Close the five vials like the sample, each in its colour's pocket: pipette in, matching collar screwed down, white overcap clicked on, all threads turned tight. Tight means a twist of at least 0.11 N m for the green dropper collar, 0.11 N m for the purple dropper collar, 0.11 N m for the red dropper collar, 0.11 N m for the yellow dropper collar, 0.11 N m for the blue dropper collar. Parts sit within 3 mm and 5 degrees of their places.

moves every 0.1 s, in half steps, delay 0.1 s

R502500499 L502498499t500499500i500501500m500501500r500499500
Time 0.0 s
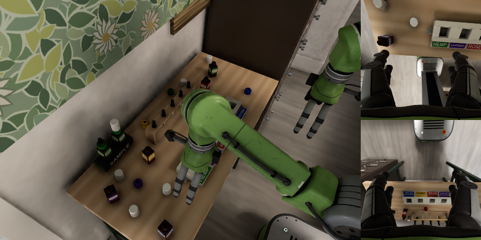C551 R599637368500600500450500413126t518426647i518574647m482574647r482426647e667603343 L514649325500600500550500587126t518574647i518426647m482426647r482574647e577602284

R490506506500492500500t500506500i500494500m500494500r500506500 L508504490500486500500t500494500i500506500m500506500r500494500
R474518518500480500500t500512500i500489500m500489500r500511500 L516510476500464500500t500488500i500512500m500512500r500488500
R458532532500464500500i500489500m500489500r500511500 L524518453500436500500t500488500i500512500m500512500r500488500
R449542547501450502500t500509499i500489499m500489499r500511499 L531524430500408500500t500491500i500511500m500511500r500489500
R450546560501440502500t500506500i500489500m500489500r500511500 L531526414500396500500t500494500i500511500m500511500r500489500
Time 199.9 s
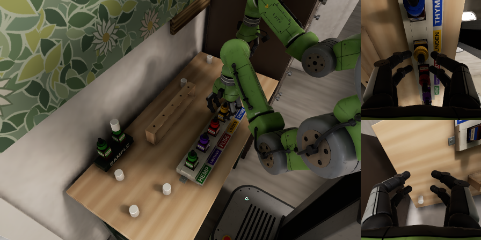C551 R569656463500600500425500434043t518471646i518530646m482529646r482471647e611611401 L542668398500600500577500436038t518527647i518474646m482473647r482527646e562619325

hold
hold
L502498499t500495500i500504500m500505500r500495500
L502496499r500490500
Lt500495500i500504500m500505500r500495500
Lt500495500i500504500m500505500r500495500
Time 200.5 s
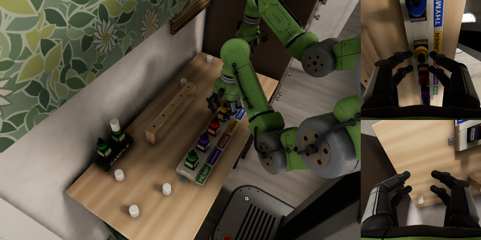C551 R569656463500600500425500434043t518471646i518530646m482529646r482471647e611611401 L542668398500600500578500437032t518524647i518476646m482476647r482523646e562619325

L501500497t500495500i500504500m500505500r500497500
L499502498500504500500i500504500
L497502499500524500500t500497499i500504499m500503499r500497499
L495500503500550500500t500491497i500512496m500511496r500489496
L494500509500580500500t500486494i500520492m500518492r500482492
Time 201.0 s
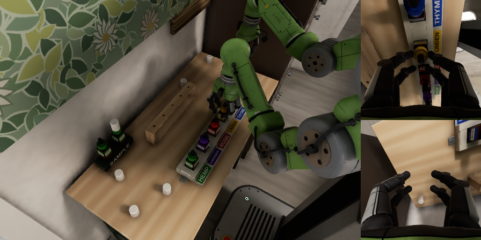C551 R569656463500600500425500434043t518471646i518530646m482529646r482471647e611611401 L542668399500600500573500431025t518520647i518479647m482482646r482518646e562619325

L492500513500604500500t500486494
L496500515500614500500t500485495i500520493m500511496r500489496
L498500516502616499500t500487496i500518494m500505499r500495499
L503500515502616499500t500488496i500517494m500504499r500496499
L507500514500618500500t500489496i500515495m500503499r500497499
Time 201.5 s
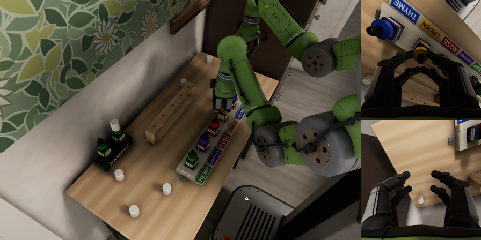C551 R569656463500600500425500434043t518471646i518530646m482529646r482471647e611611401 L540668402500600500490500400023t518519646i518480646m482494642r482506642e561617329

L511500512500616500500t500491497i500512496m500499500r500499500
L514500510500616500500t500492497i500510497m500498501r500502501
L516500506500616500500t500493498i500509498m500497501r500503501
L517500503502618499500t500494498i500508498m500497501r500504501
L519500499502616499500
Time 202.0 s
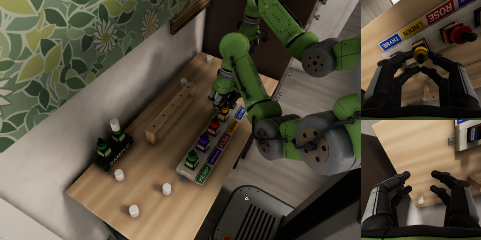C551 R569656463500600500425500434043t518471646i518530646m482529646r482471647e611611401 L543668406500600499408500461024t518519647i518480646m482492643r482508643e561615332

L518500495500616500500
L516500492500616500500t500493498i500510497m500501500r500499500
L517500489502616499500t500492498i500511497
L514500486502618499500m500502499r500497499
L511500483500618500500r500498500
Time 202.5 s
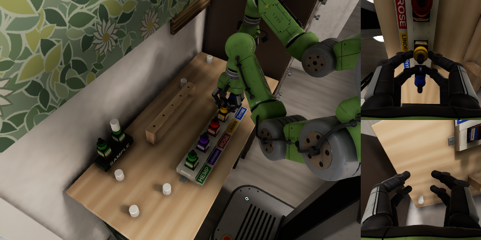C551 R569656463500600500425500434043t518471646i518530646m482529646r482471647e611611401 L548668405500600500422500562024t519519647i518480646m482490644r482509644e563615330

L507500481500616500500t500493497i500510497m500499500r500501500
L503500479502616499500t500494498i500508498m500498501r500503501
L500500478502616499500t500495498i500507498m500496501r500504501e502506482
L497500481500616500500m500497501
L492500481500618500500t500494498i501508497m500499500r500501500
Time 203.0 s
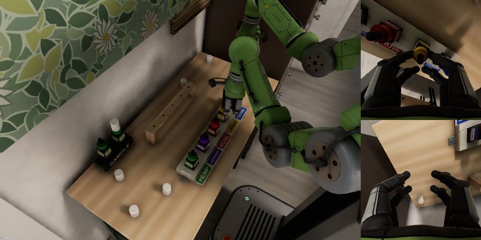C551 R569656463500600500425500434043t518471646i518530646m482529646r482471647e611611401 L549668401500600500517500599024t519519647i518479647m482490644r482510644e564615326

L489500483500616500500t500492497i501511496m500503499r500497499
L487500487500616500500t500491497i501512496m500505498r500495498
L483500489500616500500t500490497i501513496m500505498r500494498
L483500492500616500500i501513496
L483500497500610500500i501513496m500501500r500499500
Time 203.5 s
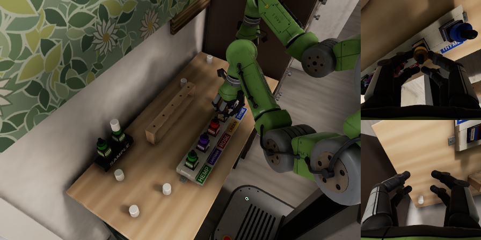C551 R569656463500600500425500434043t518471646i518530646m482529646r482471647e611611401 L546669398500600500595500532023t519519647i518480646m482492643r482508643e564614323

L489500498500570500500t500492497i501512496r500501500
Lt500493498i501510497m500499501r500502501
Li501509498m500498501r500503501
Lt499494498i501509498m500497501
Lt500495499i501506499m500498501
